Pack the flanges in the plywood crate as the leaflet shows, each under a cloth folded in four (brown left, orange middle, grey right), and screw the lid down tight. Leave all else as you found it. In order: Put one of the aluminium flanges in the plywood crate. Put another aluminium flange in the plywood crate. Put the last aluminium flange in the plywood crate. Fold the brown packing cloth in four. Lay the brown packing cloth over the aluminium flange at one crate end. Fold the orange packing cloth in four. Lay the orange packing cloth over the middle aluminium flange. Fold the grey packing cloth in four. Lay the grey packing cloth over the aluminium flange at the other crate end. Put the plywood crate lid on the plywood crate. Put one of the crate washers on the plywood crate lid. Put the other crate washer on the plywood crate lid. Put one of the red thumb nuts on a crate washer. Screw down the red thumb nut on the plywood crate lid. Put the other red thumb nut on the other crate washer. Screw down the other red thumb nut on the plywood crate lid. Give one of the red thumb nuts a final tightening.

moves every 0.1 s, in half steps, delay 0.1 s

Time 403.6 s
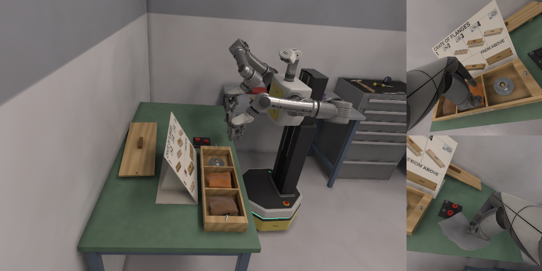C530 R552658599501600500403500523000t517539635i518555636m507549568r489547560e565584676 L552664524500600500596499529014t515471634i516428635m507453580r489457571e660611508

R501496508t504533485
R502498504500500500500t504533485
Rt504533485
Rt504533485
Rt504533485
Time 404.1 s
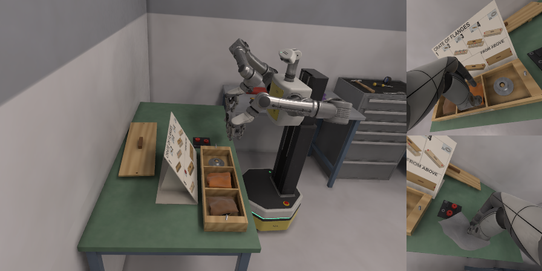C530 R552658599500600500403500523000t517539635i518555636m507549568r489547560e565584676 L552663525500600500596500529014t515471634i516428635m507453580r489457571e660611508

Rt504533485
Rt504533485
Rt504533485
Rt504533485
R500498506t504533485 L499498508
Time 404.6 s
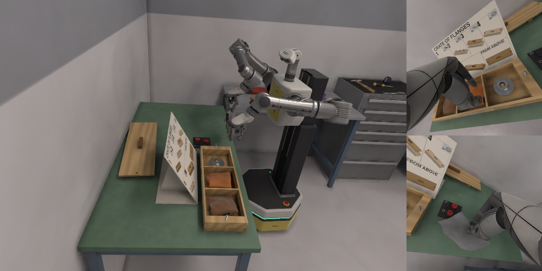C530 R552658599500600500403500523000t517539635i518555636m507549568r489547560e565584676 L552663525500600500596500529014t515471634i516428635m507453580r489457571e660611508

R497498512t504533485 L497496518502502500500
R493498518t504533485 L494496530504504500500
R488498523t504533485 L491496537504506500500
R484498529500502500500t504533485 L489496547506506502500
R481498535t504533485 L484496557508508503500
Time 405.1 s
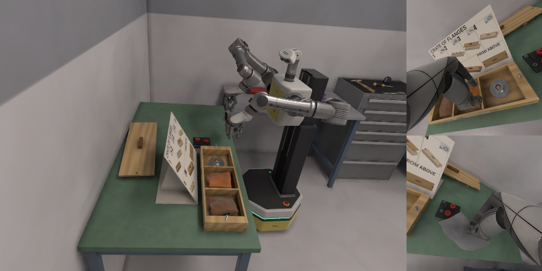C530 R550658603500600500403500523000t517539635i518555636m507549568r489547560e563584681 L550663532500600503597499526014t515471634i516428635m507453580r489457571e656612507

R481498537500502500500t504533485 L484494561508508501500
R479498537t504533485 L483494563508508501500
R479498537t504533485 L483494563508508503500
R479498539500502500500t504533485 L483496563508510503500
R481498539t504533485 L483496563510510503500
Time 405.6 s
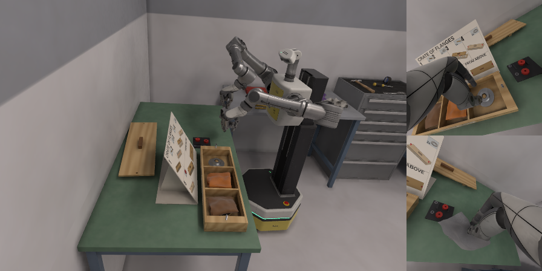C530 R544658612500600500403500524000t517539635i518555636m507549568r489547560e560583690 L545662548499599510598499518014t515471634i516428635m507453580r489457571e646615506

R481498537t504533485 L483494563510508501500
R479498537502502500500t504533485 L484494561508508501500
R479498537t504533485 L482496561508508503500
R479498537500502500500t504533485 L481496563510510503500
R479498539t504533485 L483494563510510503500e454510505
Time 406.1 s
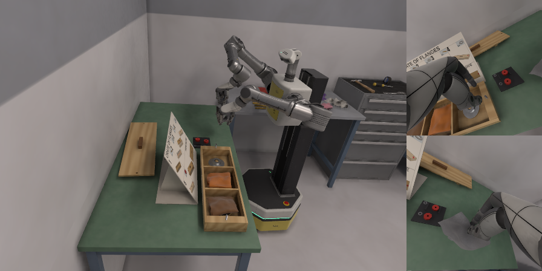C530 R538658622500600501403500526000t517539635i518555636m507549568r489547560e557583700 L540661565499598518599499510014t515471634i516428635m507453580r489457571e634619506

R479500539t504533485 L483496563508508503500e451508506
R481500539500502500500t504533485 L481498563508508503500
R479498537t504533485 L480502559510508501500
R479498535t504533485 L476504556514510499500
R479500537500502500500t504533485 L474508556516510499500
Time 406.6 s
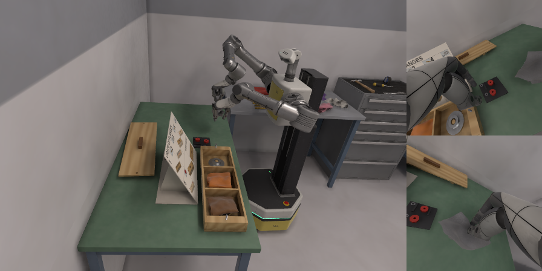C530 R532658632500600500404500527000t517539635i518555636m507549568r489547560e556584709 L534661581500596527600499502014t515471634i516428635m507453580r489457571e620623508

R479500539t504533485 L472510554518510499500
R479500539500502502500t504533485 L470512554518510497500
R481500537t504533485 L470514554520510497500
R481502537500502500500t504533485 L470516554520510499500
R479500537t504533485 L470514552520510499500
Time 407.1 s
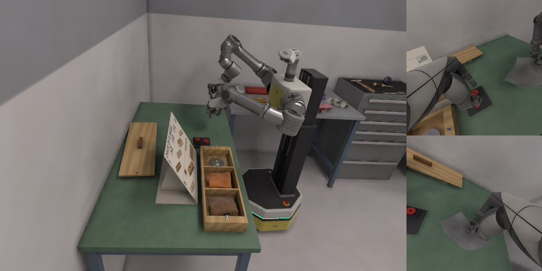C530 R526659641500600500404500529000t517539635i518555636m507549568r489547560e555585719 L526665596506590542600497492014t515471634i516428635m507453580r489457571e608631511

R479500537500502500500t504533485e500504528 L468514554518510497500e452536521
R479502537t504533485e502502528 L468516554518510497500e452538523
R479500537500502500500t504533485 L470516554518510499500
R479500537t504533485 L470516552520510499500
R479500537500502500500t504533485 L468516552520510497500
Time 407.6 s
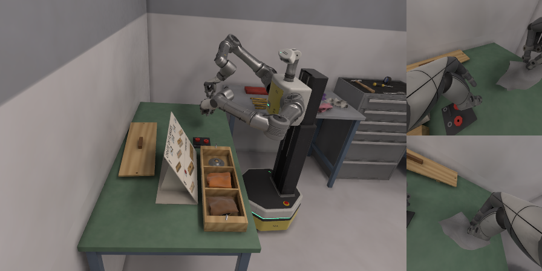C530 R520659650500600500405500530000t517539635i518555636m507549568r489547560e556586727 L518669611513582556598497481014t515471634i516428635m507453580r489457571e595642517

R479502537t504533485 L468516554518508497500
R479500539t504533485 L468516556518508499500
R481500539500502502500t504533485 L470514554520510499500
R483500535t504533485 L474514548518508497500
R486502527500502500500t504533485 L477512540514506499500
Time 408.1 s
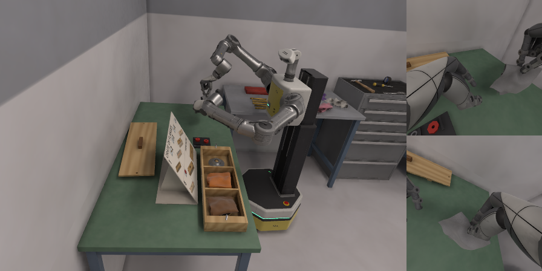C530 R514660660500600500405500532000t517539635i518555636m507549568r489547560e556588735 L509673625521570568596498471014t515471634i516428635m507453580r489457571e584656526

R488500521t504533485 L482508533512506501500
R493498516t504533485 L488506523508504501500
R497498510t504533485 L495504514504502498500
Rt504533485 L500500506502500500500
Rt504533485
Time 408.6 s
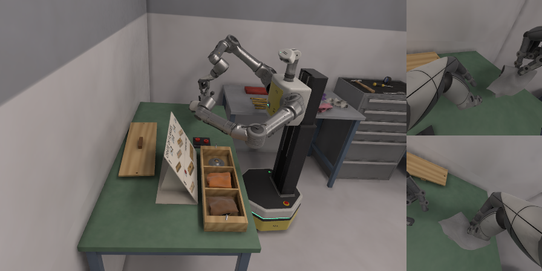C530 R511661664500600500405500532000t517539635i518555636m507549568r489547560e557589738 L505675631525565572595499467014t515471634i516428635m507453580r489457571e580661531

Rt504533485
Rt504533485
Rt504533485
Rt504533485
Rt504533485
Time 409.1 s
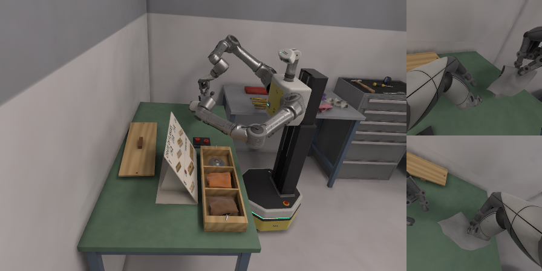C530 R511661664500600500405500532000t517539635i518555636m507549568r489547560e557589738 L505675631525565572595500468014t515471634i516428635m507453580r489457571e580661531

Rt504533485
Rt504533485
Rt504533485
Rt504533485
Rt504533485 L502498502t500499500i500501500
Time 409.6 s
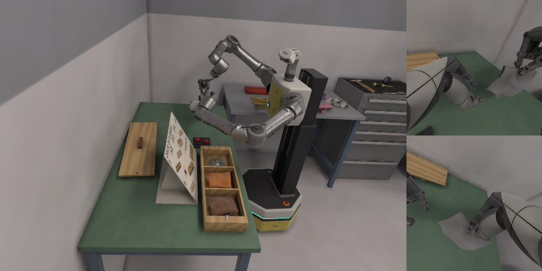C530 R511661664500600500405500532000t517539635i518555636m507549568r489547560e557589738 L505675631525565572595500468014t515471634i516428635m507453580r489457571e581661531

Rt504533485 L502498504502502498500t501492498i501508498m500500499r500500499
Rt504533485 L501498508504504498500t500499500i500502500m500499500r499500500
Rt504533485 L499498510504506498500t500495499i500505499m500500499r499500500
Rt504533485 L499496512504506498500t499504501i499496501m500500501r500500501
Rt504533485 L499496514506506496500t499500500i500501500
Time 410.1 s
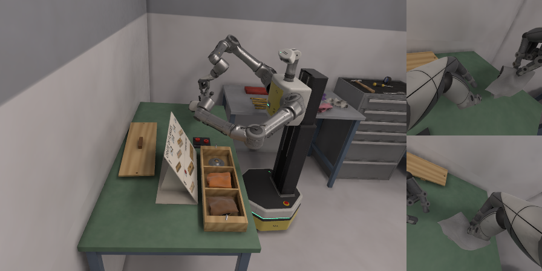C530 R511661664500600500405500532000t517539635i518555636m507549568r489547560e557589738 L505675633528562573593500464008t516466633i517432635m507453579r489457571e579664533

Rt504533485 L499496516508508497500t500503501i500497501
Rt504533485 L497498514508508497500t500501500i500499500
Rt504533485 L497498516508508497500i500499500
Rt504533485 L497498516506508498500
Rt504533485 L499496516506510498500
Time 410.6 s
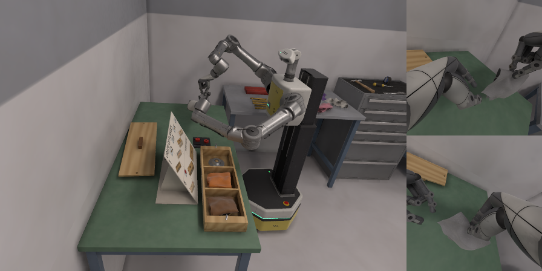C530 R511661664500600500405500532000t517539635i518555636m507549568r489547560e557589738 L504675637535556575591499458011t515469634i517430635m507453580r489457572e576668538

Rt504533485 L499496514506508496500
Rt504533485 L501500516508508497500
Rt504533485 L503502518508508497500
Rt504533485 L505504518
Rt504533485 L509506521502502500500
